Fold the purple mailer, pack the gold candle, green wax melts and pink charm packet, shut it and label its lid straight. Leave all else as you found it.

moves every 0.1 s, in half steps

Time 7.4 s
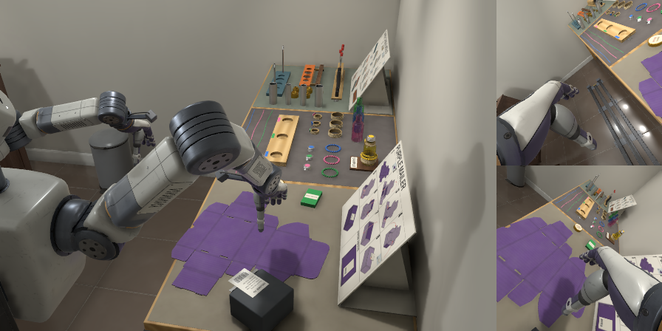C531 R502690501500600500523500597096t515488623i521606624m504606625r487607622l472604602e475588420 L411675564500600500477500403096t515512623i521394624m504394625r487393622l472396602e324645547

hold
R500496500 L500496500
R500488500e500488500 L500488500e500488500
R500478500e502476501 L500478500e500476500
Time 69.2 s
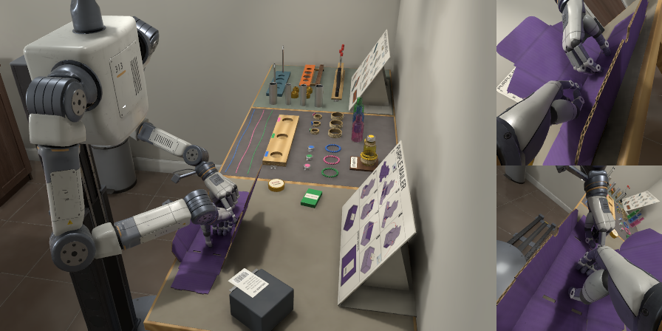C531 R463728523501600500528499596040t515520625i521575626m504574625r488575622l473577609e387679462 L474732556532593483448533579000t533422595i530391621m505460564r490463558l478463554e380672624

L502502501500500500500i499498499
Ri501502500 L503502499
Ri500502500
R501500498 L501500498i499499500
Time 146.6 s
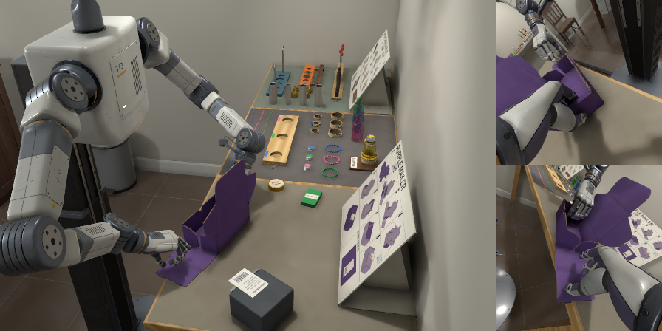C531 R435724496516598511581481555063t522513627i522606624m504577623r488565619l476546600e395633410 L475724556501600500560500580003t516461623i521442625m504443622r488444621l473440609e451661641

Rt491468497r499556514l492563517
Rt495483496m500517499l498538497
Rm500511500r500508498l501512495
Rl501505497
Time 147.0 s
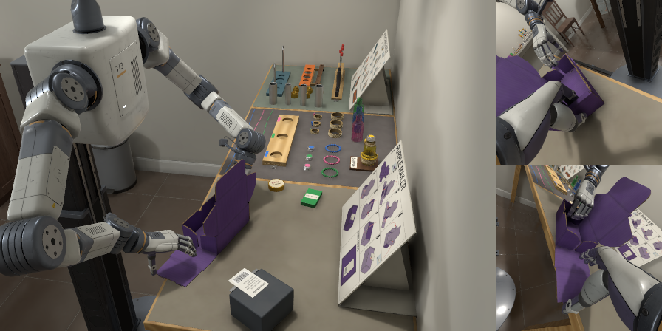C531 R435724496516598511581481555096t515489623i521605624m504604625r487606622l472600605e395633410 L475724556501600500560500580003t516461623i521442625m504443622r488444621l473440609e451661641

Rl501504498
Rt500499500
hold
Rl500502499
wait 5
Li499517493r500504498
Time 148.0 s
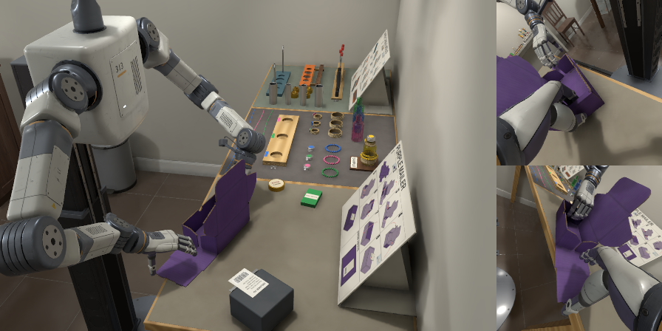C531 R435724496516598511581481555096t515488623i521605624m504606625r487607621l472605602e395633410 L475724556501600500560500580003t516461623i521442625m504443622r488444621l473440609e451661641

Re490502501
Re473506501
Re459510504
Re456510504
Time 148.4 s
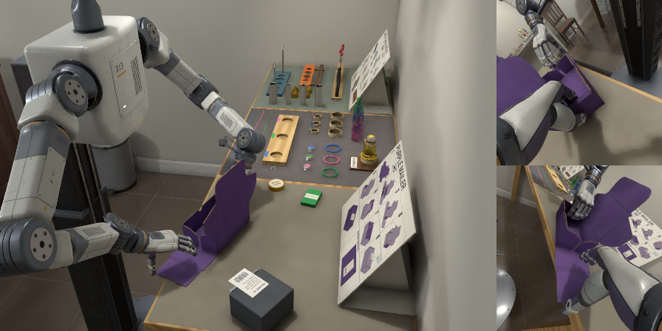C531 R435724496516598511581481555096t515488623i521605624m504606625r487607621l472605602e390635411 L475724556501600500560500580003t515461623i520442625m504443622r488444621l473440609e451661641

Re458510506
Re460510507
Re460510509
Re460510509
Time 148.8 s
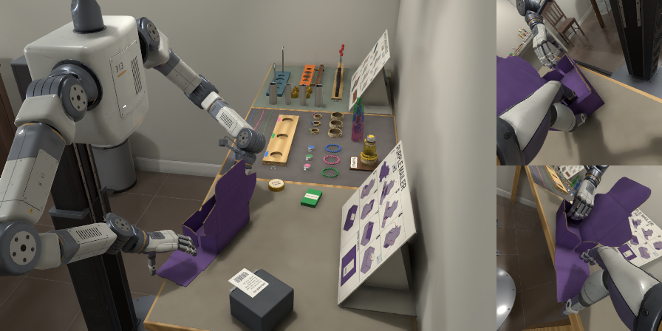C531 R435724496516598511581481555096t515488623i521605624m504606625r487607621l472605602e381637412 L475724556500600500560500580003t515461623i520442625m504443622r488444621l473440609e451660641

Re462512511
Re461512512
Re462510513
Re463510516
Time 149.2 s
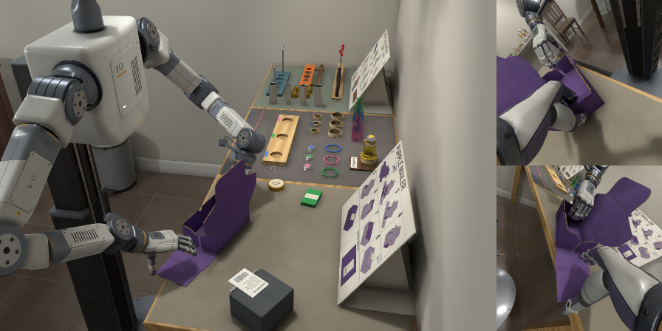C531 R435724496516598511581481555096t515488623i521605624m504606625r487607621l472605602e373639415 L475724556501600500560500580003t515461623i520442625m504443622r488444621l473440609e451661641

Re463512516
Re466510516
hold
hold
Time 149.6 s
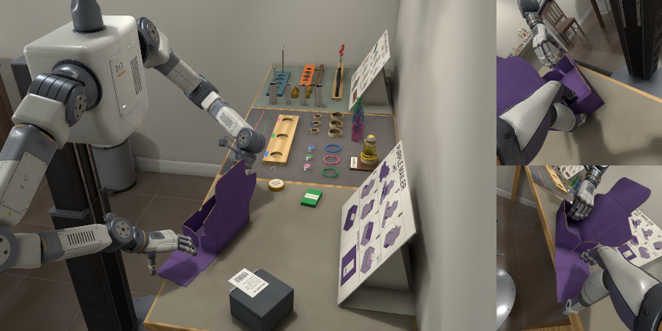C531 R435724496516598511581481555096t515488623i521605624m504606625r487607621l472605602e367641418 L475724556501600500560500580003t515461623i520442625m504443622r488444621l473440609e451660641

hold
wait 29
R498502496500498500500t500503501i500499501m500499500r500498500l500499501
R484502480497488501500t500517502i500484502m500488500r500488500l500491505
R471500464494478498500i500484501r500488500e517450468
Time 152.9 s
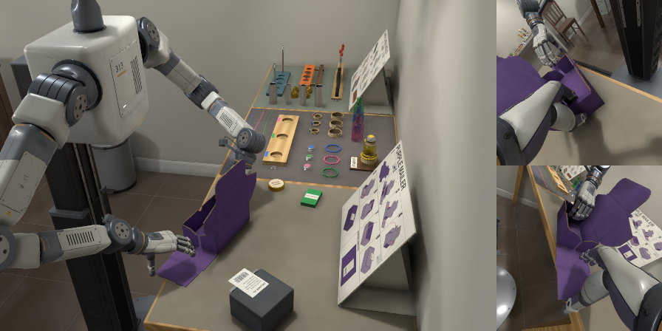C531 R434724494515598511579481558095t515492624i521602625m504603625r487603622l472603603e367639416 L475724556501600500560500580003t515461623i520442625m504443622r488444621l473440609e451660641

R462500456494472498500t500513500m500488500r500488500l500492504e516440465
R459500453494472498500t500508499i500491499m500488500r500488500l500490504e504442472 L501514503499500502500
R456502454494472498500t500510500i500490500m500488500r500488500l500489503 L502512504490500508500
R459500456494472498500t500506500i500494500m500488500r500489500l500489502 L504512508479500513500
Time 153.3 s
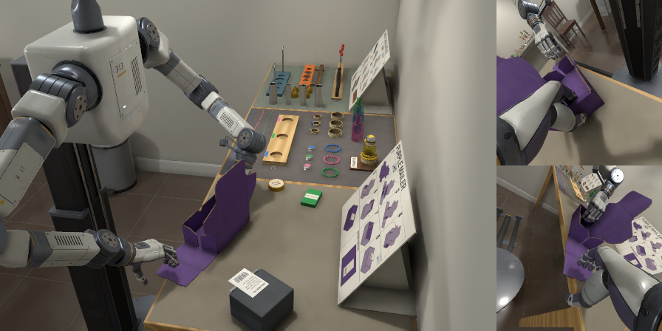C531 R425724484515598509565483574062t515508624i521584625m504586625r487586622l472589609e368627410 L475724556498600497560504580003t515461623i520442625m504443622r488444621l473440609e451661641

R462502456497472498500t500505500i500495500m500495500r500495500l500496500 L505512511476500515500
R465504455498474496500t500499500i500499500m501500500r500497500l500497499 L507510512474500514500
R484508458507482493500t500506500i500495500m500499500e437500523 L504510508477502513500
R509512461517492489500t500502500i500499500m500498500e431528538 L504508505481502511500
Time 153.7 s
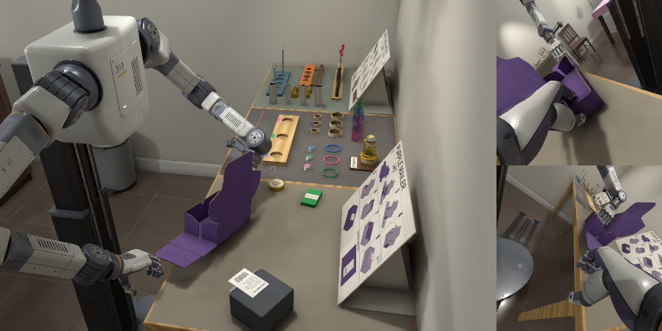C531 R418725476517598512550481584053t515512625i521580625m504582625r487580622l472582609e359622412 L476724558488597479560524577003t515461623i520442625m504443622r488444621l473440609e449661642

R522512464518496488500t500506500i500497500e441540542 L501508503483500511500
R513508477512498493500t500499500i500501500e469526525
R506502492e493508507 L498506499496500502500
R503500499
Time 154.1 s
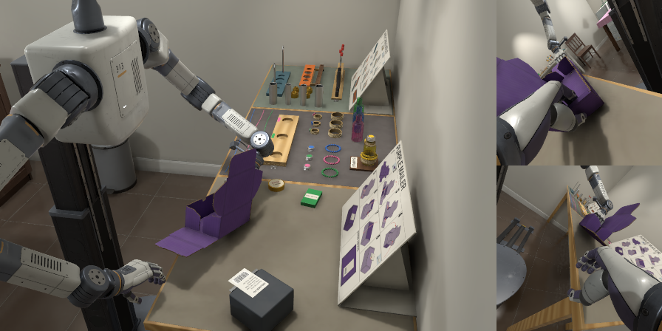C531 R421726471522595521548471583049t515515625i521578625m504580626r487580622l472582609e351627418 L477724558484595472559532574003t515461623i520442625m504443622r488445621l473440609e448662642

hold
hold
hold
Re490506508
